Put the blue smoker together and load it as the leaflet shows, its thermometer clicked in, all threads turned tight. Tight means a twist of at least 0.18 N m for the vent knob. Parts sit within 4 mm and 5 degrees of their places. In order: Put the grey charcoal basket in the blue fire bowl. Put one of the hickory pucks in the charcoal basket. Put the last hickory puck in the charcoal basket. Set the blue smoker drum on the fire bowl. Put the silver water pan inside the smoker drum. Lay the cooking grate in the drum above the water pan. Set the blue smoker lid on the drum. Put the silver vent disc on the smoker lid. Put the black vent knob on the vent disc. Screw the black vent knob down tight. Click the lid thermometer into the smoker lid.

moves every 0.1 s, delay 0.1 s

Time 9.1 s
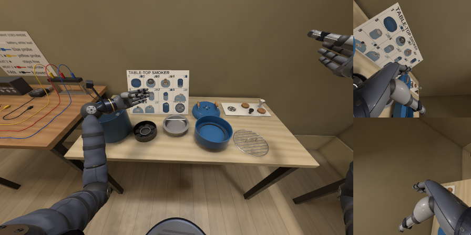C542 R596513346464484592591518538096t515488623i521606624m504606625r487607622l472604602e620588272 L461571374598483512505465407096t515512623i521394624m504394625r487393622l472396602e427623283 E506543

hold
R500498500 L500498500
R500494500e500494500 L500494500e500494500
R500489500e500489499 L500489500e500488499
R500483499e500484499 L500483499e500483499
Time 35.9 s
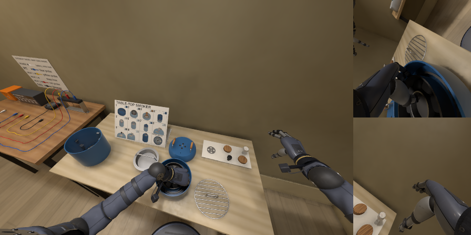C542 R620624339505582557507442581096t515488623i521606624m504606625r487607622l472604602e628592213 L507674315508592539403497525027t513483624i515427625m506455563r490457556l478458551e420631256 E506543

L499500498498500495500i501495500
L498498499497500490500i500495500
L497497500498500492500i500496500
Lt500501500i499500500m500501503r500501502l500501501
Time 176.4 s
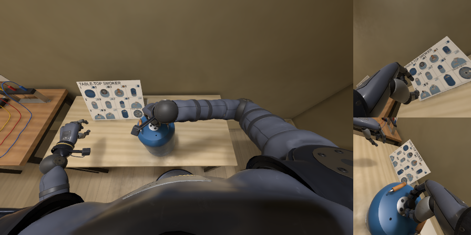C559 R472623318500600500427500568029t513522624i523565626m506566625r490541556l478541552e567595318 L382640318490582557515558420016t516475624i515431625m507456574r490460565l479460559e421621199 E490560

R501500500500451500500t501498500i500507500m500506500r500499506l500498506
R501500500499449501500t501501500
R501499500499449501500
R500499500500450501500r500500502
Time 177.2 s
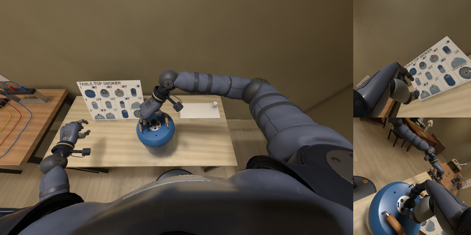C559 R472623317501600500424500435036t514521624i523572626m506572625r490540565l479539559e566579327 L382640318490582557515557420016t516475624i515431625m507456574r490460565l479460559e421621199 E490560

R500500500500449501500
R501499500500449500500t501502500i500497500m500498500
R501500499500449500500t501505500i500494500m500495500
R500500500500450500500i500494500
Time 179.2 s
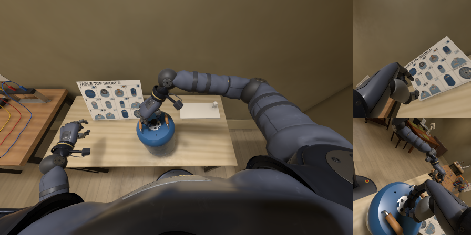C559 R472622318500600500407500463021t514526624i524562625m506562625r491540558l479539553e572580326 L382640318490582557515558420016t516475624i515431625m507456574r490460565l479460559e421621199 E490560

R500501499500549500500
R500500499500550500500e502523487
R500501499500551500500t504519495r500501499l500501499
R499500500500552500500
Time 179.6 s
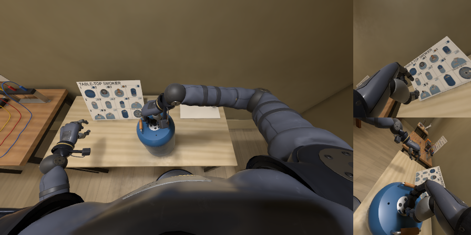C559 R472623318500600500406500534021t514526624i523561625m506562625r490540557l479540552e574590320 L382640318490582557515557420016t516475624i515431625m507456574r490460565l479460559e421621199 E490560

R499500500500552500500t504518496i499490497m500493497
R499500499500538500500t502509498i499495498m500496498
R499500499501518499500t499500500i499500500m500501500r500499501l500499501
Rt500498500i499502500m500502500
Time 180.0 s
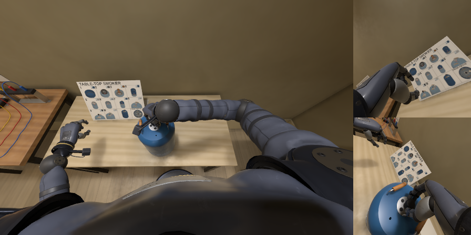C559 R472623318499600500437499577023t513525624i523562625m506563625r490541557l478541552e564598317 L382641318490582557515557420016t516475624i515431625m507456574r490460565l479460559e421621199 E490560

R500500500500499499500t500498500i500503500m500503500
R501500500500486499500t501497500i500504500m500504500
R501501499500466499500t501494500i500509500m500508500r500500502l501500502
R501501499500453500500t501496500r500499503
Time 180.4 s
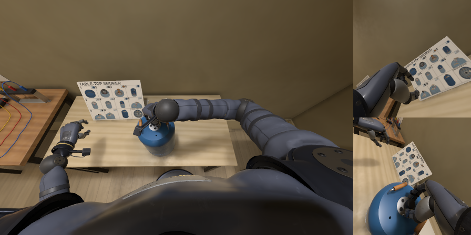C559 R472623318500600500421500561032t514521624i523567626m506568625r490540558l478540553e569595318 L382641318490582557515558420016t516475624i515431625m507456574r490460565l479460559e421621199 E490560

R501500500499449500500t501500500r500501504l501499505
R501499500499449500500r500500504
R500499500499450501500l500499504
R500500500499451501500m501500500r500500502
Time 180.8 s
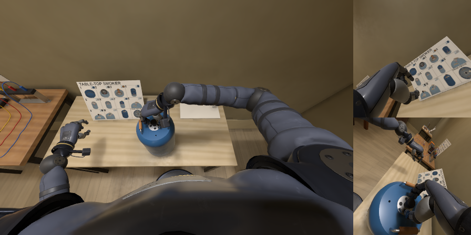C559 R472623317501600500400501491037t515520624i523572626m506572625r490540563l479539558e574584323 L382640318490582557515558420016t516475624i515431625m507456574r490460565l479460559e421621199 E490560

R500500500499451501500r500500502
R500499500500451500500
R500499499500450500500r500500502
R500499499500448500500
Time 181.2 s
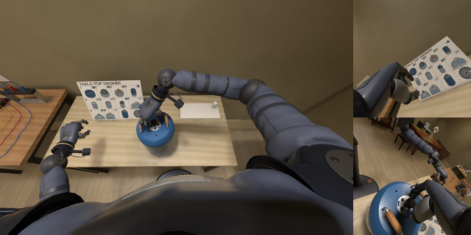C559 R472623317501600500431500427037t515521624i523572626m507572625r490540565l479539559e564580327 L382640318490582557515557420016t516475624i515431625m507456574r490460565l479460559e421621199 E490560

R500500500499448500500
R500500500500449500500t500505500i501494500m500495500
R501500500500449500500e455486502
R501500500500458500500i500494500m500495500e464482502
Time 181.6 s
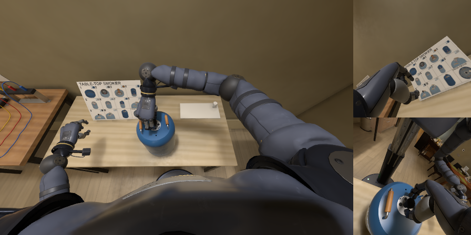C559 R473623317500600500500500400029t515524624i524568626m507569625r490540566l479539559e545576328 L382641318490582557515557420016t516475624i515431625m507456574r490460565l479460559e421621199 E490560

R500500500500478500500t500504500i500494500m500495500
Rt500499500i500494500m500495500
R501500500i500496500m500495500
Rt500501500m500499500
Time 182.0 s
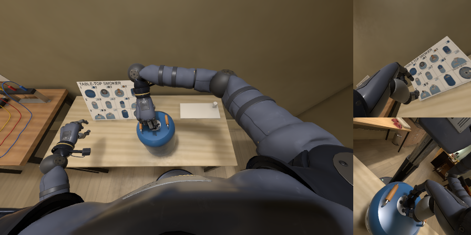C559 R473623317500600499520499402025t515524624i524563626m507564626r490540566l479539559e540573329 L382641318490582557515558420016t516475624i515431625m507456574r490460565l479460559e421621199 E490560

Rt501510498i499495498m499497498r500501499
R500500501500502500500t502517496i499493497m499495497r500500497l501501498
R500500501500519500500m500494497
R500500500500539500500i498492498r500500497l501501497
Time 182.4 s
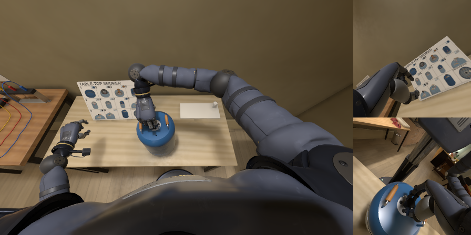C559 R473623317501600500509500400022t515527624i524563625m506564625r490540564l479539558e543574329 L382641318490582557515557420016t516475624i515431625m507456574r490460565l479460559e421621199 E490560

R501500499500549500500t501515497i498491498m500493498r500500497e545510500
R500500499500551500500r500500497l500500498
R500500500500551500500t502517495i498490497m499492497r500500497l500500498
R499500500500551500500t504519494m499491496r500500497l500500498e544504494
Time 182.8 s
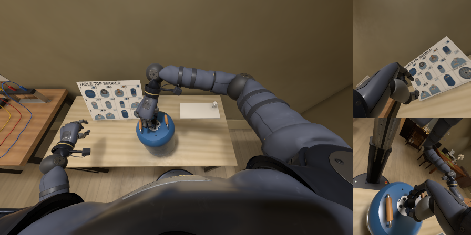C559 R472623317501600500440500420022t514527624i524562626m506564625r491540560l479540555e561578328 L382640318490582557515557420016t516475624i515431625m507456574r490460565l479460559e421621199 E490560

R499500500500551500500t504520494i498489496l500501498
R499500500500550501500r500501498l500501498e531505492
R499500500500549501500l500501498e520525484
R499500500500549500500e509534481
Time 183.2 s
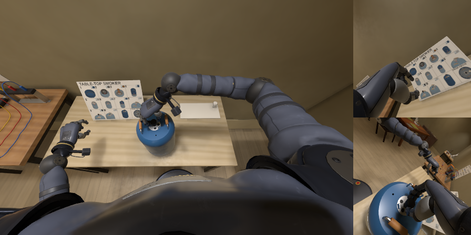C559 R472623317500600500402500481021t514527624i524562625m506563625r491541558l479541552e574582324 L382640318490582557515557420016t516475624i515431625m507456574r490460565l479460559e421621199 E490560

R500500500500550500500r499501499l500501499
R499500500500551500500
R499500501500552500500
R500500501500551500500t503518495i498491497m500492497r500501499
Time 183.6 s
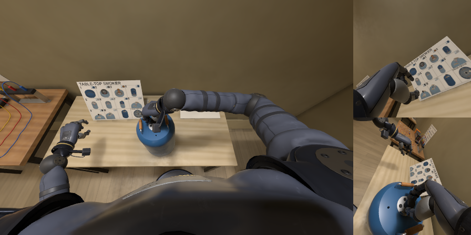C559 R472623317499600500410500544021t514527624i524562625m506563625r490542557l478542551e573591319 L382640318490582557515557420016t516475624i515431625m507456574r490460565l479460559e421621199 E490560

R500500501500537499500t501508498i499496499m500496499e472512497
Rt500499500i500501500m500501500r500499500
Rt500498500i500502500m500502500r500499501
R500500500t501498500i500503500m500503500
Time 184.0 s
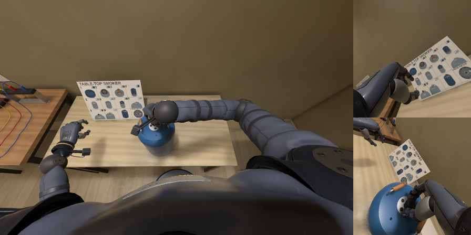C559 R472623318499600500436500577025t513524624i524564626m506565625r490541557l478542551e564597317 L382641318490582557515558420016t516475624i515431625m507456574r490460565l479460559e421621199 E490560

R500500500500485500500t501497500i500504500m500504500
R500501499500464500500t501495500i500508500m500506500r500500502l500499501
R501501500500452500500t501497500m500506500r500499504l501498505
R502500500500449500500t501499500l500499503
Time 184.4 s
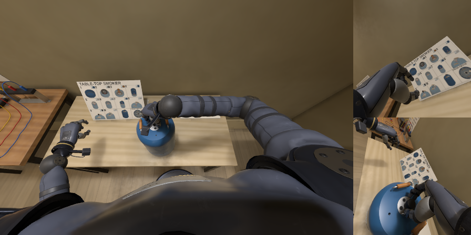C559 R472623317500600500410500544036t514520624i524571626m506571625r490541559l478541553e572592320 L382640318490582557515558420016t516475624i515431625m507456574r490460565l479460559e421621199 E490560

R501499500500449500500m501502500l500499502
R500499500500450501500r500501504l501498503
R500500500499451501500r500500504l501498503
R500500500499451500500r500501503
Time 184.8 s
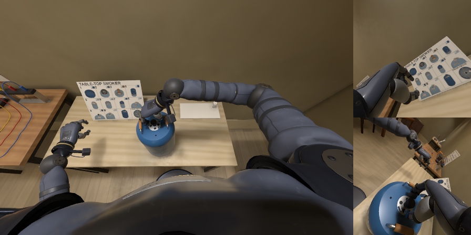C559 R472623317500600500404500472037t515521624i524572626m507573625r490540564l479538557e573582324 L382640318490582557515558420016t516475624i515431625m507456574r490460565l479460559e421621199 E490560

R500499500499450500500r500500502l500500501
R500499500499449500500l500500501
R500500500500449501500
R500500500500449501500l500501501
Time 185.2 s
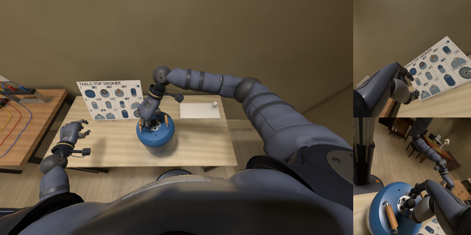C559 R472623317501600499440500420037t515521624i524572626m507573625r490540566l479538558e563580327 L382640318490582557515557420016t516475624i515431625m507456574r490460565l479460559e421621199 E490560

R501500500500449500500t500505500i500494500m500495500l500501501
R501500500500449500500e454485502
R500500500500460500500i500494500m500495500e464483502
R500500500501480499500t500504500i500494500m500495500
